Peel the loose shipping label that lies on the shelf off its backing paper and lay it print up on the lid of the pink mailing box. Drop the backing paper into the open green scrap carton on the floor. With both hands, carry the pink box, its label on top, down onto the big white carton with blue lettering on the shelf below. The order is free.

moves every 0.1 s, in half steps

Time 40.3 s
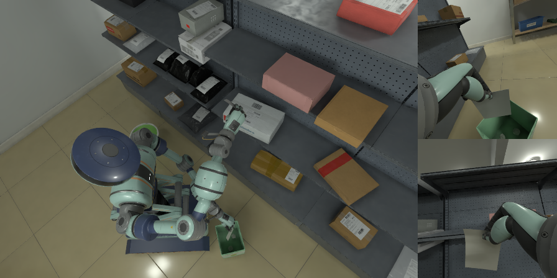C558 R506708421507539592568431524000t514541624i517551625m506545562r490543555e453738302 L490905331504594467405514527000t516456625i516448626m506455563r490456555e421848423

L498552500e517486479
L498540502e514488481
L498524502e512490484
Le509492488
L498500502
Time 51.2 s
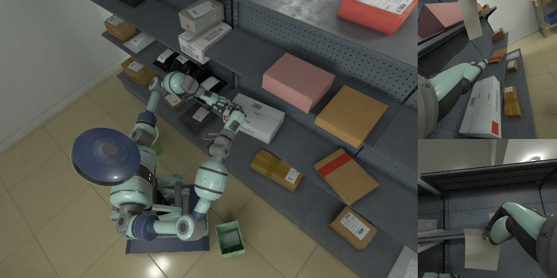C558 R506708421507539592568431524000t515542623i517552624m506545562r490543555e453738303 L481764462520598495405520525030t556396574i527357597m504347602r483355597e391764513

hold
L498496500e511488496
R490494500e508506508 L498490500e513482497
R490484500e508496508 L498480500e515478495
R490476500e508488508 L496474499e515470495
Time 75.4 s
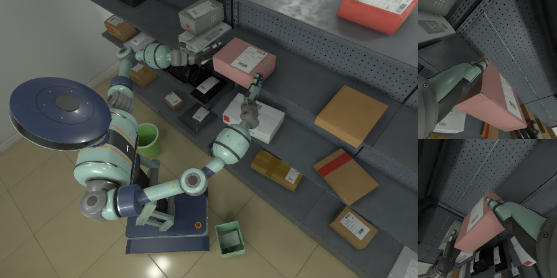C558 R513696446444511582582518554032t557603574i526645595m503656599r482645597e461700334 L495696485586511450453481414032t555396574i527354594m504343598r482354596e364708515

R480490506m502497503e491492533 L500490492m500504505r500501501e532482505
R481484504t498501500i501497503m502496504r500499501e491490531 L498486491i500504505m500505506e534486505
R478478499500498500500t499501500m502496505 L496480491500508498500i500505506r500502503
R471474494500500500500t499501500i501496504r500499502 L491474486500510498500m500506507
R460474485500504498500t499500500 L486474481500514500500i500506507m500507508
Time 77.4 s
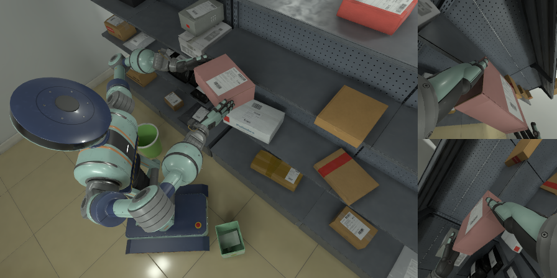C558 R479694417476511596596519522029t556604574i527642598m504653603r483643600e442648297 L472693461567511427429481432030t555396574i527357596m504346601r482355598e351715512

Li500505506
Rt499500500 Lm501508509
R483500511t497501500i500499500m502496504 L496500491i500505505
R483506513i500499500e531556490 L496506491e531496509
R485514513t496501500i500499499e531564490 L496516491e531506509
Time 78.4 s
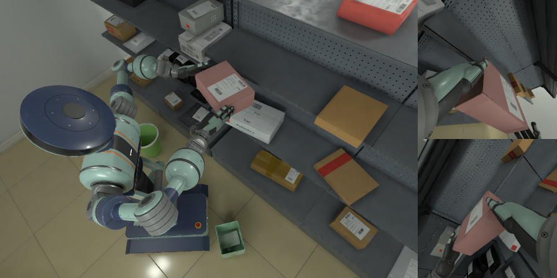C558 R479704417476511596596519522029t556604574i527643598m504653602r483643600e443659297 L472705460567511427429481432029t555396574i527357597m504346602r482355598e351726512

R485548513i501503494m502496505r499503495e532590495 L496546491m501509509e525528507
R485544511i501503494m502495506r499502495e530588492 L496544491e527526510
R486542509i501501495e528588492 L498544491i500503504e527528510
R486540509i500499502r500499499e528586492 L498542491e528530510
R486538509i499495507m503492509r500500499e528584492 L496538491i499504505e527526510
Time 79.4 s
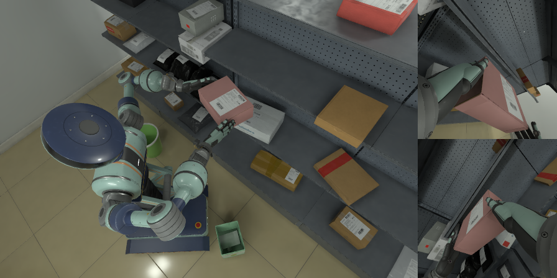C558 R478729417475511596596518522031t556604574i527645596m504654601r483644598e444683297 L472729460567511427429481432029t555396574i526357597m504346602r482355598e351749512

R486536509i499497503e526580491 L496534491i500503503m501507507e527524510
R485534511e526578491 L496534491e527524510
R485534511e526578493 L496534491m500508508e527524510
R485538511i500499501r500499500e526582493 L498538491i500504505m500509509e525526509
R485542511m503493508e528584492 L498542491e525528509
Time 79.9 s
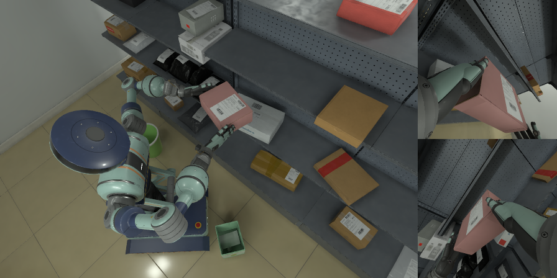C558 R478740417475511596596518522029t556604574i526643597m504654602r482645598e444694297 L472740460567511427429481432030t555396574i526356596m505346601r482355598e351760512

R487538512m503493507e528582492 L498538491m500509510e525526507
R488532510m503491509e526578491 L496534491e525524509
R486532509m503490510e524578491 L496534489e525524509
R485536511m503493507r500502497e526580493 L496536489m500509509e525524509
R485538511r500502496e526580493 L496538491m500508508e525526509
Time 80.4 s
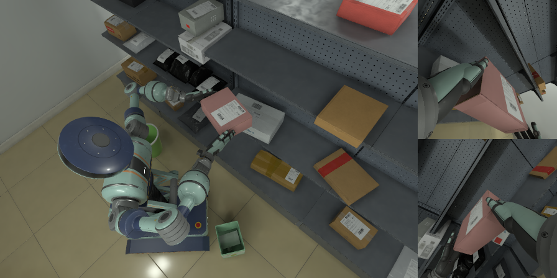C558 R478751417475511596596518522029t556604574i527643597m504653603r483643600e444705297 L472751460567511427429481432030t555396574i527356597m504346601r482355598e351771512

R485538511r500503496e526582493 L498538491e525528507
R485540511i500499501r499503495e528584492 L498540491m500509509e525528507
R487536512r499503495e528582492 L498538489e523526507
R487536512m503493507r499502495e526580493 L496538489e523524507
R485538511r500502494e526582493 L496538489i501504504m500509509e523526509
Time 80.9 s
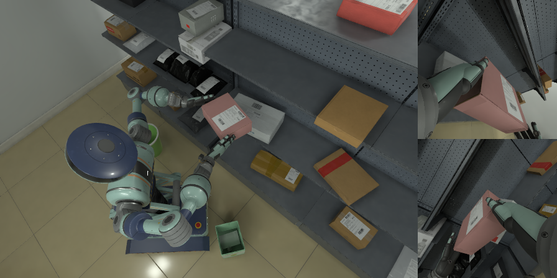C558 R479762417475511596596518522029t556604574i527644596m504654602r482645598e444717297 L472762461567511427429481432029t555396574i527357597m504346602r482355598e351782512

R485540511r500502496e526582491 L496538491e523530507
R485538511r500501500e526580491 L498538491e523528507
R486536509r500499503e526580491 L498538491m500509509e523526507
R485532511e524578491 L498534489i500503503e525524509
R487524512e520572492 L496524489e527524510
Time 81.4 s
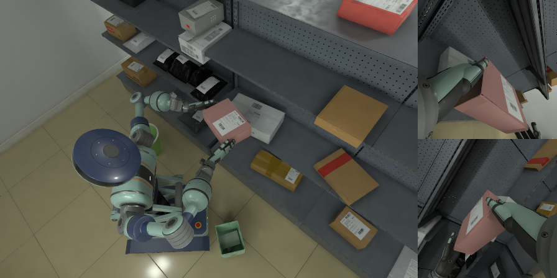C558 R478773417475511596596518522030t556604574i527644596m504654601r482645597e444728297 L472773461567511427429481432029t555396574i527357597m504347602r482355598e351793512

R487518512i500498502e520564492 L496518489e527516508
R485510511m502492508e524552493 L498508491e523502507
Ri500498503 L498502491
Ri500498503
L496500489
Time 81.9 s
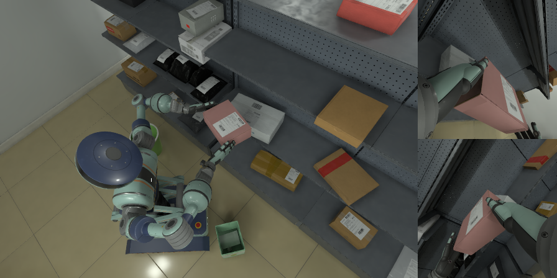C558 R478776417475511596596518522029t556604574i527644597m504653602r482645597e443731297 L472776461567511427429481432029t555396574i527357597m504347602r482355598e352797512

Rm502492508
hold
R487500512 L498498491
R494502517m502492509 L505500497
R503504525 L514504503
R518506539502490500500i500499502 L529508517
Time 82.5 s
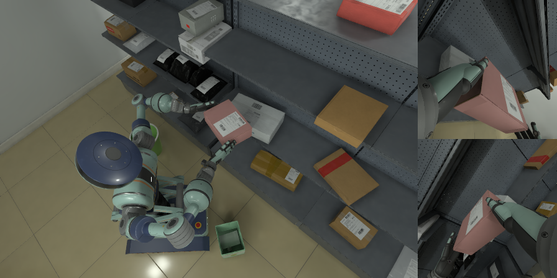C558 R480777419475511596596518522029t556604574i527643597m504653602r482645597e444733298 L474776462567511427429481432029t555396574i527357597m504347602r482355598e353797512

R530508550m503492508 L541510527500506498500
R544512561i500499501 L554514536500504498500
R553514567500490500500 L562514544i500503504
R556516572500488500500 L567516549498504500500
R554516571m502492508 L566516547
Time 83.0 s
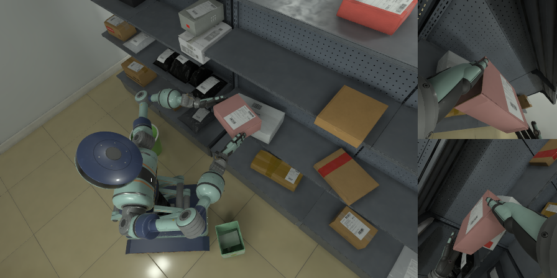C558 R496780432473511596595519524030t556604574i527644596m505654602r482645597e454745309 L489780475568511428430481431030t555396574i527356597m504346601r482355598e360791515

R554514571502490498500i500498502 L566514547
R554512571 L567514547498504498500m500510510
R554514571i500497503 L568514545i501503504
R553514569502490500500m502491509 L566514543500504500500
R542514562 L559512537500502500500i501502503
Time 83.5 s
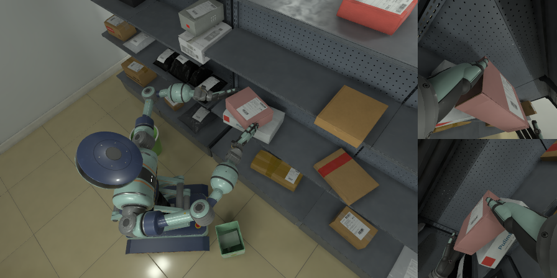C558 R515783448471512595595518527030t556604574i527644596m504654601r482645597e461770326 L506784492569511429431481430030t555396574i527355596m504346601r482355598e373785516

R532514550 L549510527i501503504
R516508538 L535504516i500504504m501510511
R502506527502492500500m503492509 L522502503
R490500516 L510498492i500503503
Rm503492509
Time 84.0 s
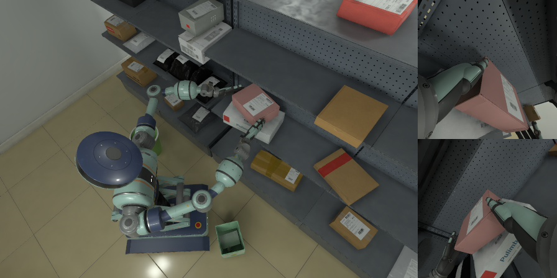C558 R524787456470511595594518528029t556604574i527643597m505653602r482645597e459782341 L515787500570511429432481429029t555396574i527357597m505346602r482355598e381783516

Li500503503m500511510
Rm502493507
Rm502492508
Lm500510509
Lm500509509
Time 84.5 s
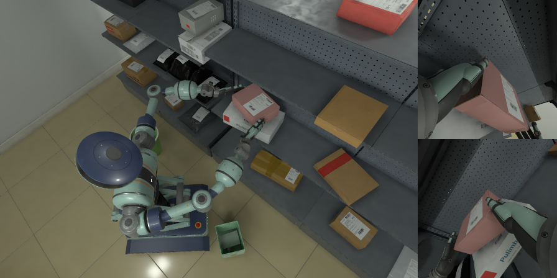C558 R524787456470511595594518527029t556604574i527643597m505653602r482645597e459783341 L515787500570511430432481429029t555396574i527357597m505347602r482355598e381783516

R478498506i499499502 L498498479
R478504506m502492507 L498504479m500510510
R478512506 L496514479m500509510
R478518506 L496522479
R478522507i500498502m502492508 L496524479
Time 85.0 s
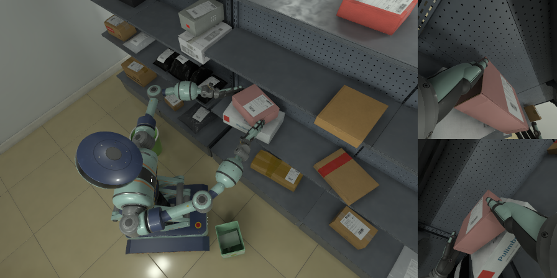C558 R524790456470511595594518528029t556604574i526643598m504652602r482645597e459785341 L515790500570511429432481429029t555396574i527357597m504346602r482355598e381783516

R480520506m502491509 L496522479m500509509
R480516506i500498502 L496518479m500508508
R478510506i500499500 L497510477
R478506507 L497506477m499509509
R478502507m502492508 Li499502502
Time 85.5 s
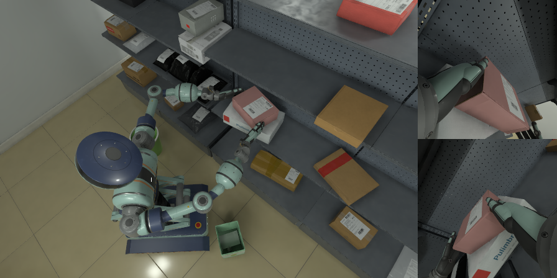C558 R524795456470511595595518527028t556604574i527642597m506652603r482645597e459789341 L515795500570511429431482429029t555396574i528357597m507346602r482355598e381784516

hold
Ri499498502m499492508 L498500479498506502500m496510509
Li498502503
Rm498493508 Lm495509509
Li497502503m495510510
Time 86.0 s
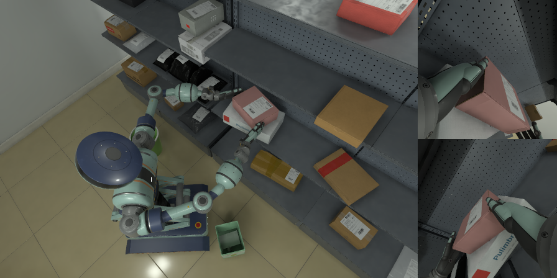C558 R524795456471511595595517527028t556604574i527642597m507652603r482645597e459789341 L515795500570511429431483429029t555396574i528357597m507347602r482355598e381784516

R480496506m497493508 Lm495510510
R483496502i500499502m497494507 L496498483i498502502m495510510
R486496497 L492498488i498502502
R492496490i500499502m497495506 L489498495i498501501m495509509
R496494483i500501500m497493507 L483496502
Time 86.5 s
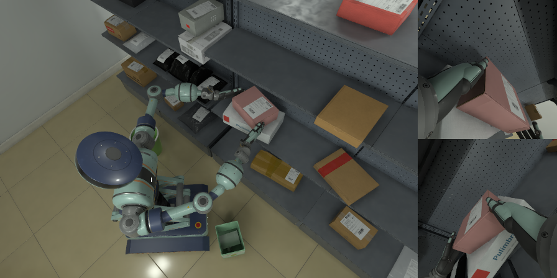C558 R524795455469511595594517529027t556604574i526642599m505651605r482645597e459789341 L514795501569511429431483430027t555396574i525358599m504349605r482355598e380784516

R499492475i500502498 L479492510i501499499m496506506
R499490469m498496503 L475490513m498505505
R490488461m499501499 L461488510i502499499m501498498
R476486452m501506494 L446486503i501499499m503493493
R464484441m502507493e513486423 L431486495m504492492e458512497
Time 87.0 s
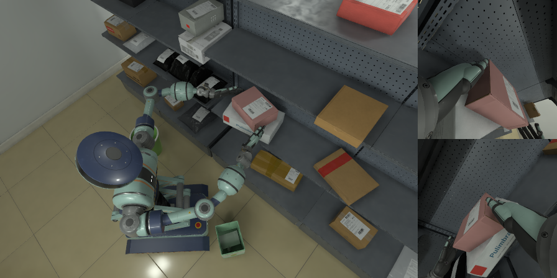C558 R524794448467510594594518530026t556604574i526643597m503647609r482645597e462788330 L508794504568510428430482431025t555396574i527357597m501354610r482355598e372785516

R454484437m502505494 L421486489m503494494e447518497
R449484436 L419484488
R448484438 L419486488
R450486438 L421488487
R453488443 L429488489
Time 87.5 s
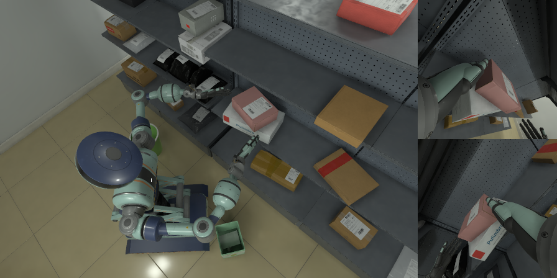C558 R512790429468510594594518530029t556604574i526644597m505653602r482645597e462776305 L485790500569511428430482431029t555396574i527356597m505347602r482355598e352790513

R464490457 L446490492
R476492476 L466492497
R488496491 L484498499
R492498498
hold
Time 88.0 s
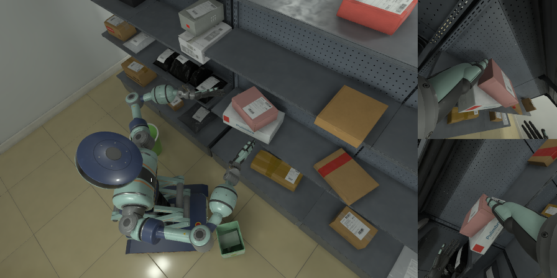C558 R507789422467510594594518530029t556604574i526644597m505653602r482645597e460772297 L477789499568511428430481431029t555396574i527356597m505347602r482355598e344791511

hold
hold
hold
R493496503
hold
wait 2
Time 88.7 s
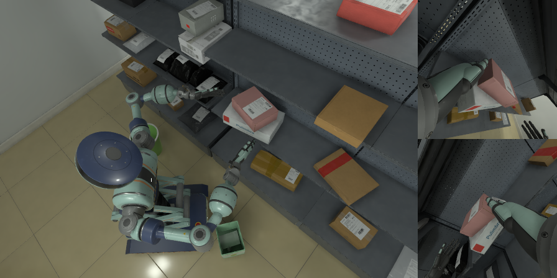C558 R507789423467510594593518531029t556604574i526644597m505653602r482645597e460772298 L477789499568511428430481431029t555396574i527356597m505347602r482355598e344791511

hold
hold
hold
hold
hold
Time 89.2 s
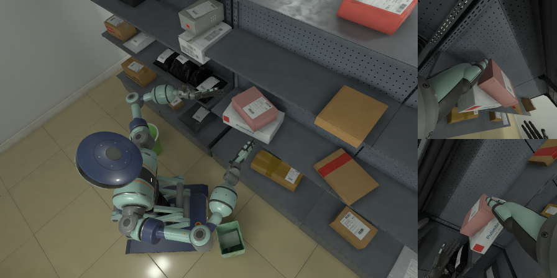C558 R507789423467510594593518531029t556604574i526644597m505653602r482645597e460772298 L477789499568511428430481431029t555396574i527356597m505347602r482355598e344791511

hold
hold
hold
hold
hold
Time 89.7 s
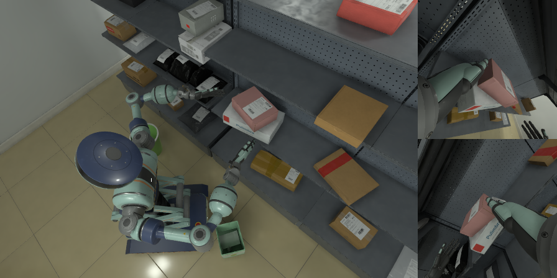C558 R507789423467510594593518531029t556604574i526644597m505653602r482645597e460772298 L477789499568511428430481431029t555396574i527356597m505347602r482355598e344791511

done
